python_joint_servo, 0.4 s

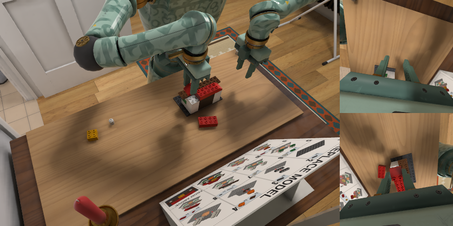R joints 98 50 -70 116 -139 135 107, 483 -237 925, 0 -1 -100, -100 2 0, 30. L joints 114 15 -96 100 129 -101 27, 485 -8 887, 0 0 -100, 100 2 0, 39. Torso joints 198. Base. Camera 872 -528 1470, -50 28 -82, 49 87 0
right.servo_j([1.718, 0.865, -1.217, 2.033, -2.417, 2.360, 1.865])
right.gripper.move(0.030)
left.servo_j([1.982, 0.255, -1.672, 1.744, 2.243, -1.769, 0.473])
left.gripper.move(0.039)
torso.move(0.198)
base.move(0.000, 0.000, 0.000)

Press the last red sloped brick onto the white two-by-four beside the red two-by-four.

right.servo_j([1.677, 0.830, -1.223, 2.010, -2.428, 2.312, 1.865])
right.gripper.move(0.021)
left.servo_j([1.981, 0.256, -1.671, 1.745, 2.243, -1.768, 0.473])
